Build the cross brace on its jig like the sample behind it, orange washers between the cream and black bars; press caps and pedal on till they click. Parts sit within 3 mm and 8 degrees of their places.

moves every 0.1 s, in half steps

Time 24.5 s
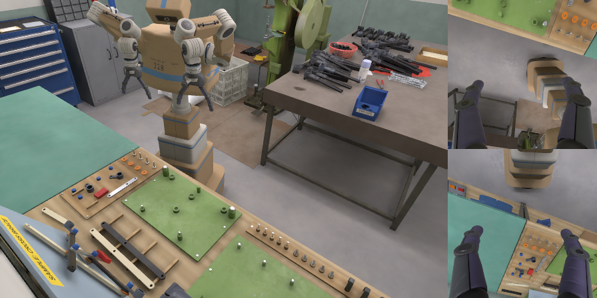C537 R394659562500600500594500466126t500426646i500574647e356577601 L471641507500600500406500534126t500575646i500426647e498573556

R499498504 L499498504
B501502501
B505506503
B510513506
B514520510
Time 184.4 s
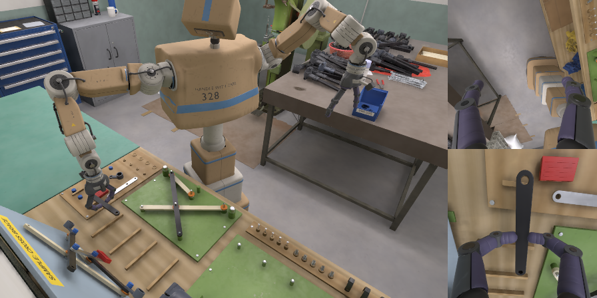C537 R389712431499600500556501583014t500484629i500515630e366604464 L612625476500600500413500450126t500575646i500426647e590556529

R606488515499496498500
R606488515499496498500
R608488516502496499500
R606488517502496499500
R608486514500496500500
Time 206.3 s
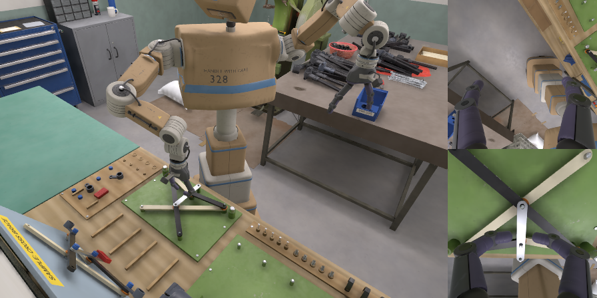C537 R461701440500600502422499562029t500477630i500522631e416607454 L607611454500600500403500476126t500575646i500426647e600542511

R501482502
hold
hold
hold
Rt500499502i500502502
Rt500488511i500512511
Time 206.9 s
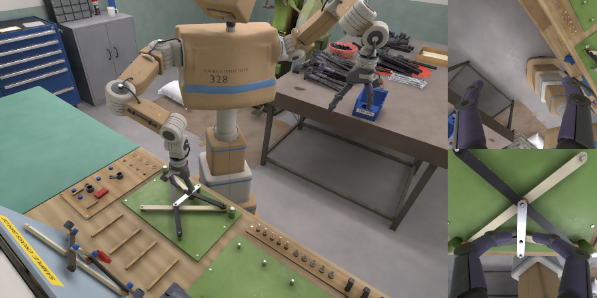C537 R461699440500600502422499562031t500476632i500524632e416606454 L607611454500600500403500476126t500575646i500426647e600542511

Rt500470517i500531517
Rt500458513i500539514
Rt500467505i500533505
Rt500478498i500522499
hold
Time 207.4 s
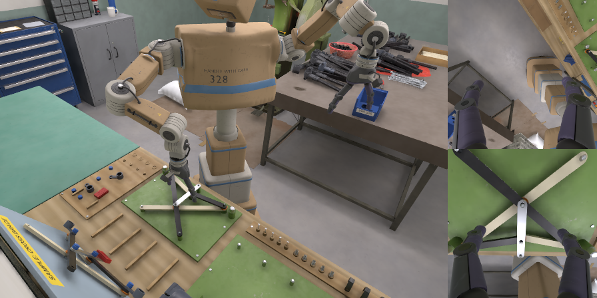C537 R461699440500600502422499562126t500428647i500570647e416606454 L607611454500600500403500476126t500575646i500426647e600542511

R499496503i500506499
Rt500499500
R495498503500502500500t500512501i500488500
R485498507500506500500t500513500i500488500
R469500510501516497500t500511499i500490499
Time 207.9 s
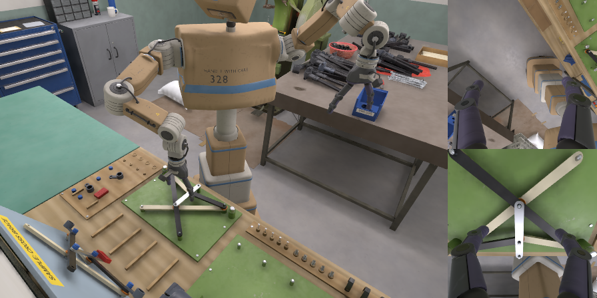C537 R459699441500600502424499565109t500437647i500563647e415606455 L607611454500600500403500476126t500575646i500426647e600542511

R446504512501526497500t500507499i500490499
R423506516502536499500t500505500i500489500
R405508521502546499500t500505500i500488500
R396508521502550496500t500506500i500488500
R391508522501552495500t500507500i500488500
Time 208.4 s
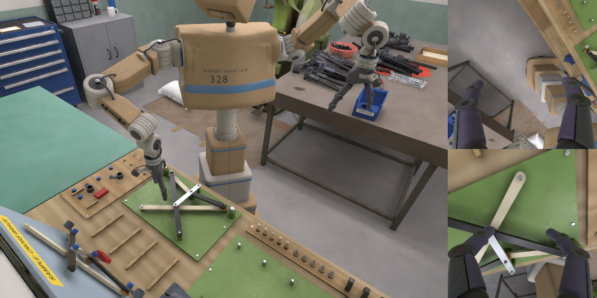C537 R436702445504600503454499589083t500447646i500546647e396607465 L607611454500600500403500476126t500575646i500426647e600542511

R391508525501554497500t500508500i500488500
R395508524501552497500t500508500i500488500
R394508522501552497500t500508500i500488500
R392510524501552497500t500508500i500495500
R394508522498552497500t500508500i500495500
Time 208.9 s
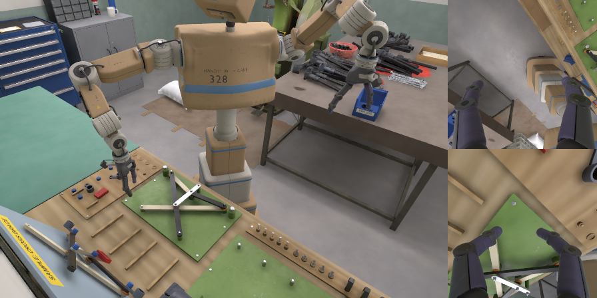C537 R407705450508600501502499600056t500459646i500532647e377604484 L607611454500600500403500476126t500575646i500426647e600542511

R394508522498552497500t500512500
R395508524498552497500t500503500i500494499
R395508524498552497500t500517496i500473491
R396508521498552497500t500505499i500493499
R397508523499552498500t500519495i500481493
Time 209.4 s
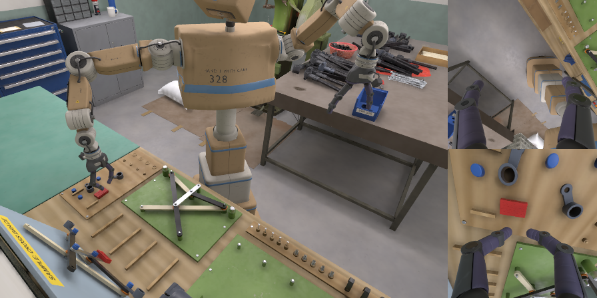C537 R378708456511599495548500587024t500475644i500515643e370600499 L607611454500600500403500476126t500575646i500426647e600542511

R403506522497548499500t500496502i500514504
R415504519497542499500
R438504514497530499500i500516504
R462502511497520499500
R479498508498512501500
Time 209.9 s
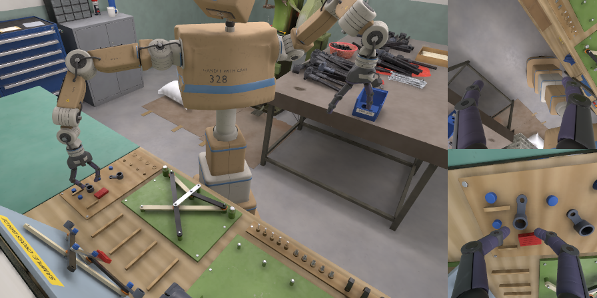C537 R361710459510599490572500569040t500471646i500528646e369599502 L607611454500600500403500476126t500575646i500426647e600542511

hold
hold
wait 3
R504498502
hold
R504496502
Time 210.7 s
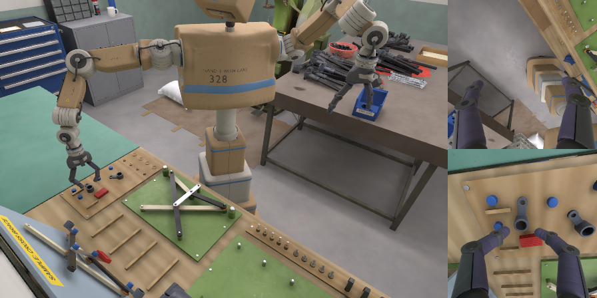C537 R360710459509599490573500568041t500471646i500528646e369599502 L607611454500600500403500476126t500575646i500426647e600542511

hold
R501496502
R501498502
R500506500500502500500
R498516501
R498522501499502498500
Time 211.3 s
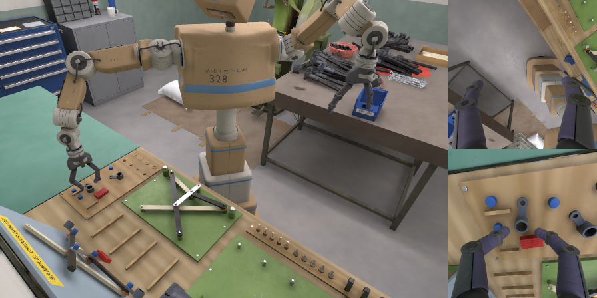C537 R360712459509599490573500568041t500471646i500528646e369600501 L607611454500600500403500476126t500575646i500426647e600542511

R501522502
R501516502500502500500
R501508502
hold
hold
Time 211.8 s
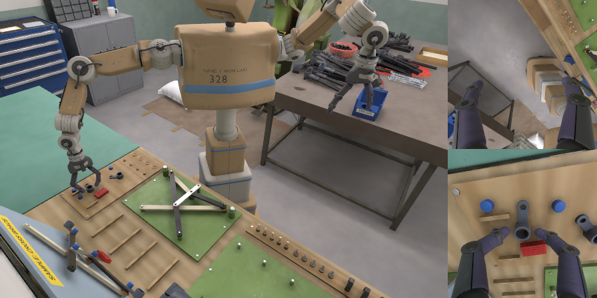C537 R360717459510599490574500567041t500471646i500528646e370603499 L607611454500600500403500476126t500575646i500426647e600542511

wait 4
R501496502
hold
hold
Rt500505500i500496500
hold
Rt500505500i500496500
Rt500505500i500496500
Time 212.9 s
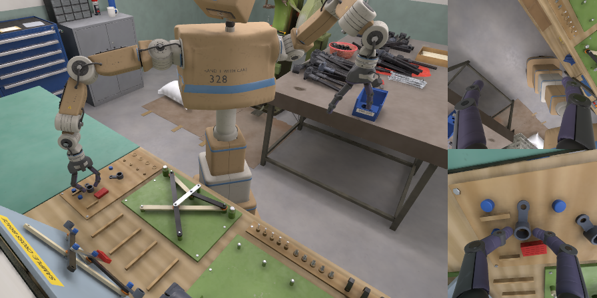C537 R360717459510599490574500567031t500477646i500524646e370603499 L607611454500600500403500476126t500575646i500426647e600542511

Rt500505500i500496500
Rt500505500i500496500
Rt500501500i500499500
Rt500506498i500490497
Rt500512495i500481493
Rt500516493i500476490
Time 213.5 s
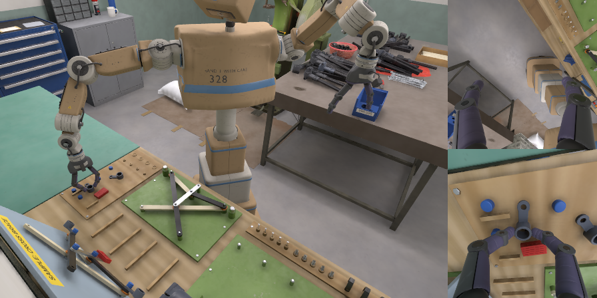C537 R360717459510599490574500567024t500481646i500521646e370603499 L607611454500600500403500476126t500575646i500426647e600542511

hold
R501486502t500516494i500477491
R505474501
R521460499t500511496i500483494
R542452496500498500500t500506498i500489497
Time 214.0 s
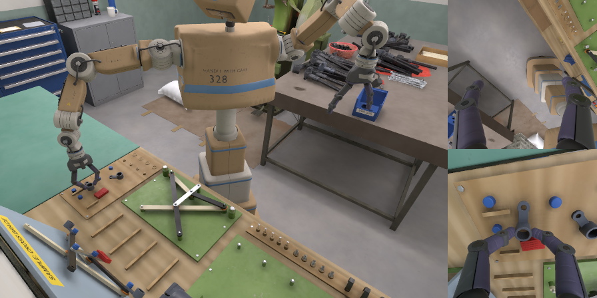C537 R362712459509599489574500567023t500481646i500521646e369600501 L607611454500600500403500476126t500575646i500426647e600542511

R568452489
R590460482500498500500t500508498i500488497
R602470480500496500500t500510497i500486496
R605480480t500508497i500488496
R608486481500496500500i500489497
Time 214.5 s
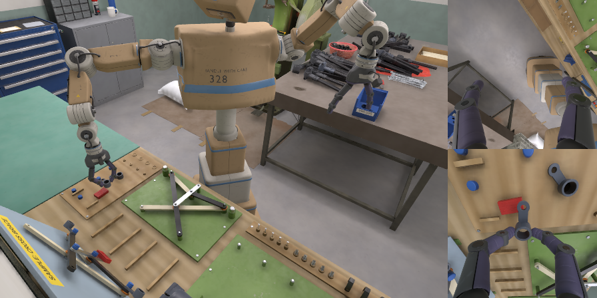C537 R385703454509599489573501569024t500481646i500521646e369597502 L607611454500600500403500476126t500575646i500426647e600542511

R605490480500496500500t500507498
R608492481501496497500
R608496481501496497500
R608496481500496500500
R610496480500496500500e546524425
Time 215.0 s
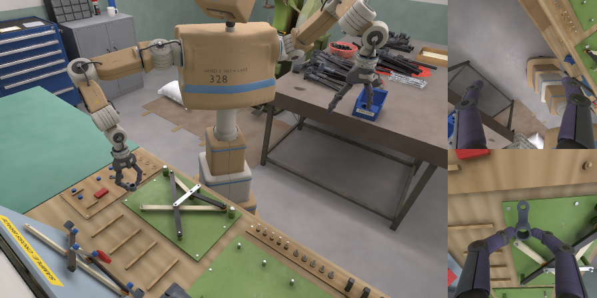C537 R413702448510599490570500571024t500481646i500521646e375604489 L607611454500600500403500476126t500575646i500426647e600542511

R610496480500496500500e554522423
R607494479500496500500e561530427
R606496482500496500500e568530430
R608496481500496500500e577524430
R608496481
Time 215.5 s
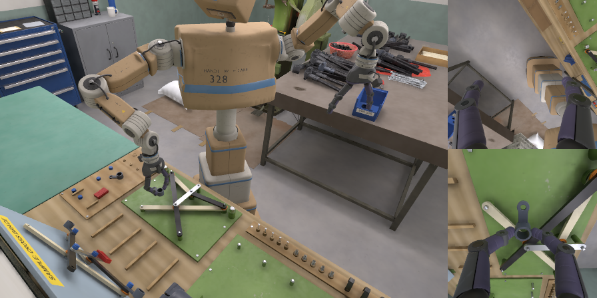C537 R442702442510599490567500574024t500481646i500521646e391611470 L607611454500600500403500476126t500575646i500426647e600542511

R608496481500496500500
R608494481
R605494480500496500500
R605496480
R605496480499496498500
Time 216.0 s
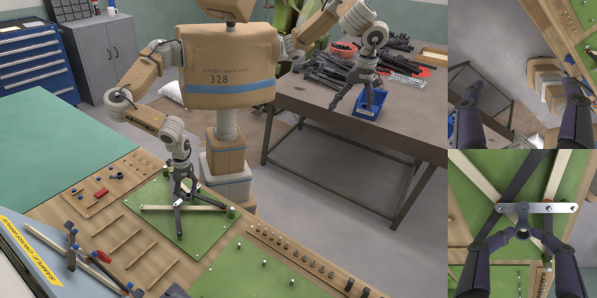C537 R471702436510599491565500576024t500481646i500521646e416615456 L607611454500600500403500476126t500575646i500426647e600542511

R608494481497496499500
R605494480497496499500t500508497i500488496
R603496481t500510496i500485495
R602496482500498500500t500512496i500483494
R588496483500496500500t500513495i500480492
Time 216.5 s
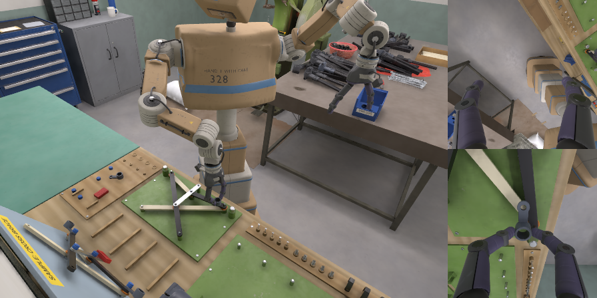C537 R499702430510599492563500578024t500481646i500521646e445615453 L607611454500600500403500476126t500575646i500426647e600542511

R572496487t500514494i500478491
R547496492497498499500t500516494i500476490
R528496497t500513495i500480492
R511496498t500508498i500487496
R503496501t500506498i500489497
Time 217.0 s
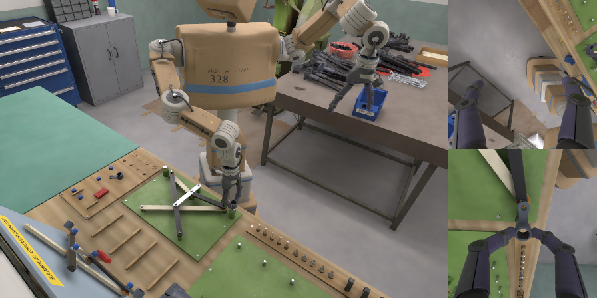C537 R512701427510599491561500579023t500481646i500521646e459614455 L607611454500600500403500476126t500575646i500426647e600542511

hold
hold
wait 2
R495498503
R493498504
hold
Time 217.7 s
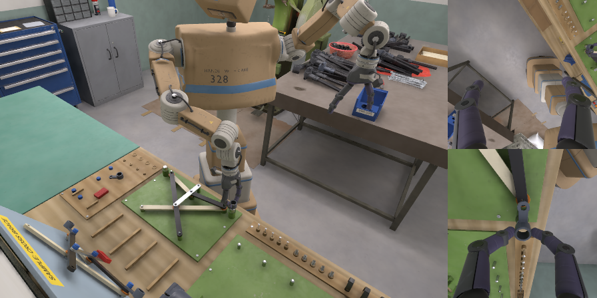C537 R512701428511599491561501579024t500480646i500521646e459614455 L607611454500600500403500476126t500575646i500426647e600542511

hold
R497498502
hold
R497500502501502502500
R496502500505502504500
R497504502506502506500
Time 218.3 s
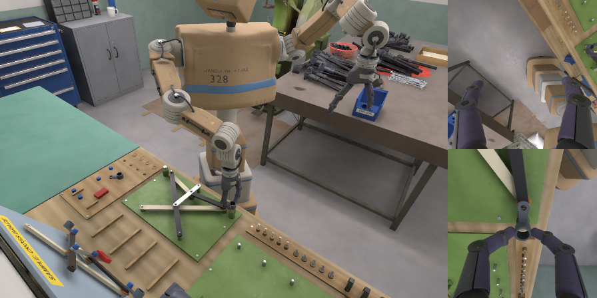C537 R511702427509599493562500578024t500480646i500521646e460614456 L607611454500600500403500476126t500575646i500426647e600542511

R497504502
R498504504
hold
R497500502
R497500502
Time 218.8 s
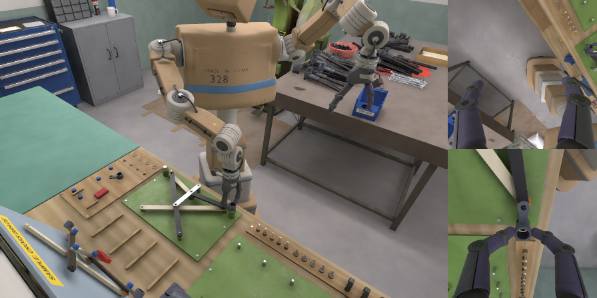C537 R511704427507600494563500578024t500480646i500521646e463614457 L607611454500600500403500476126t500575646i500426647e600542511

R498500504
R498500504
R497502502
R495504503
R496504505
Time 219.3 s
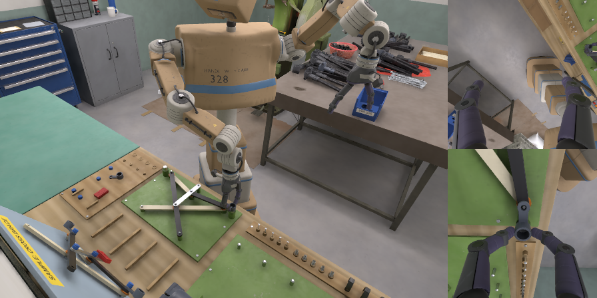C537 R511705427507600494563500578024t500481646i500521646e463615457 L607611454500600500403500476126t500575646i500426647e600542511

R498506504
R498508504
R498508504
R497504502
R497500502500500500500
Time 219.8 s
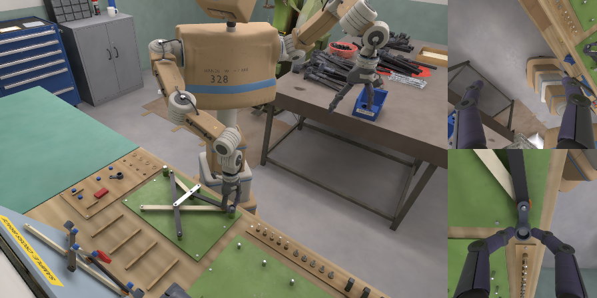C537 R511707427507600494563500578024t500481646i500521646e464616458 L607611454500600500403500476126t500575646i500426647e600542511

hold
R498496504
hold
Rt500504498i500494498
Rt500501500i500499500
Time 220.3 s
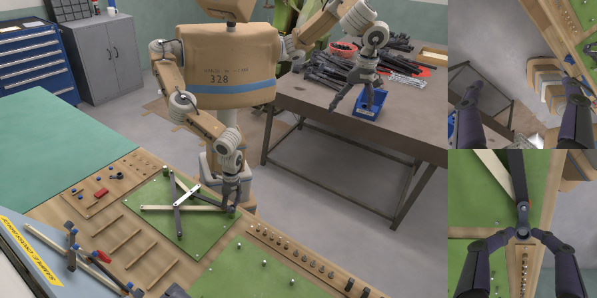C537 R511707427507600494563500578025t500480646i500521646e465616458 L607611454500600500403500476126t500575646i500426647e600542511

Rt500498500i500502500
Rt500496500i500504500
Rt500491500i500508500
Ri500506500
Ri500503500
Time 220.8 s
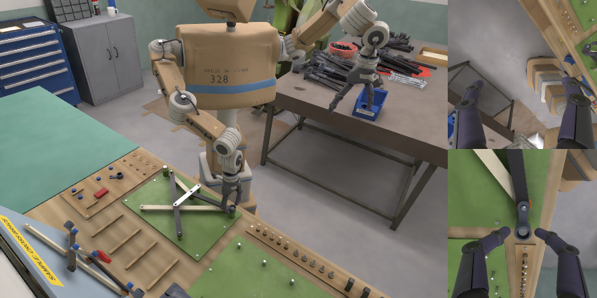C537 R511707427507600494563500578041t500471646i500529647e465616458 L607611454500600500403500476126t500575646i500426647e600542511

Rt500499500
R495492503
R495482503
R485476509500498500500
R459476521501494502500
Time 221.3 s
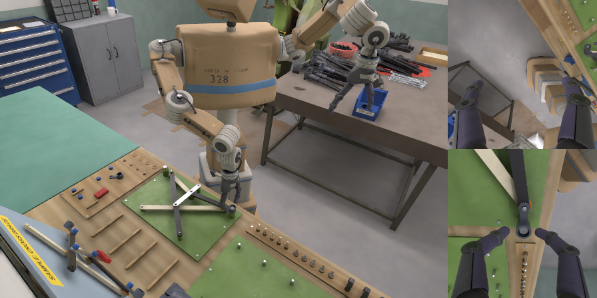C537 R509704428507600494562500579042t500471646i500529647e462615457 L607611454500600500403500476126t500575646i500426647e600542511

R430480531501490502500
R409488539501486502500e396496479
R400496543503484501500e397490485
R396500545503484501500e397480493
R392500550504482502500e400480500
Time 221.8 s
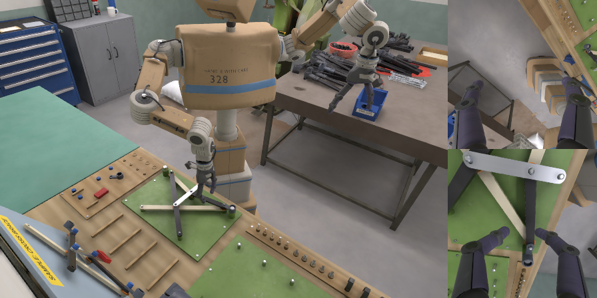C537 R485703438507600495551501586042t500471646i500529647e435613452 L607611454500600500403500476126t500575646i500426647e600542511

R394498549504482502500
R395498548504484502500
R397498546502484503500
R397498546502482503500
R398498544502482503500
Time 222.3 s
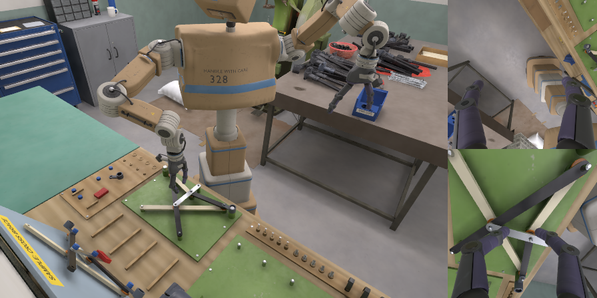C537 R456703450505600498536500593042t500471646i500529647e408610458 L607611454500600500403500476126t500575646i500426647e600542511

R398498544502484503500
R399498545501484502500
R399498545501484502500
R397498546502484503500
R399498545502484503500
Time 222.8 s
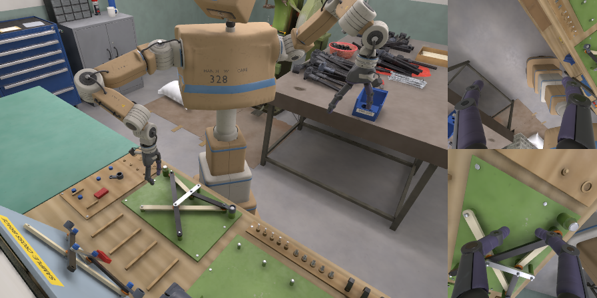C537 R428703462503600499522500598042t500471646i500529647e384607475 L607611454500600500403500476126t500575646i500426647e600542511

R399498545499484503500
R401498544499482503500
R399498545502482503500
R399500545502484503500
R399504545499484503500
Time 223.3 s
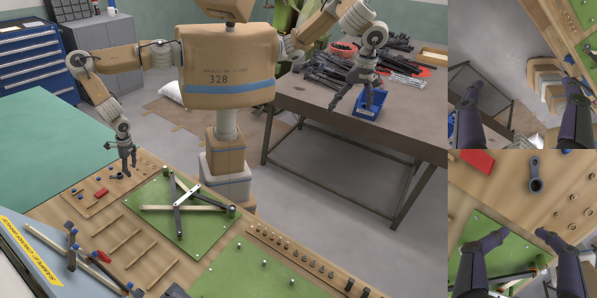C537 R401703474501600500506499600042t500471646i500529647e369599500 L607611454500600500403500476126t500575646i500426647e600542511

R408512542499484503500
R423520535499486503500
R447524525498490501500
R472524515
R490516506
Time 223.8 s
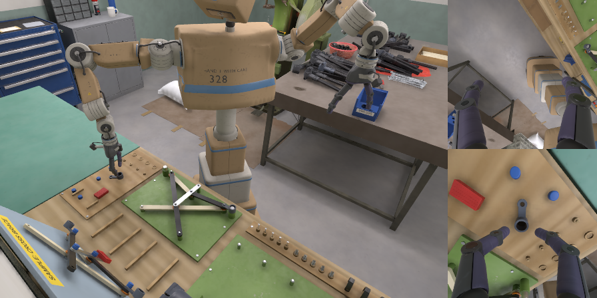C537 R385710480500600500497500600042t500471646i500529647e367595509 L607611454500600500403500476126t500575646i500426647e600542511

hold
hold
R502498503
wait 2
R501496502
hold
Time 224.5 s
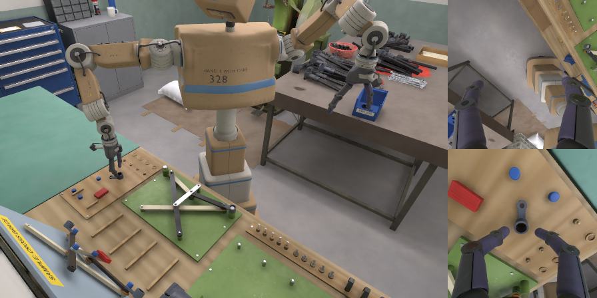C537 R385710480500600500498500600042t500471646i500529647e367596509 L607611454500600500403500476126t500575646i500426647e600542511

R505496501
hold
R505496501
hold
hold
R501498502
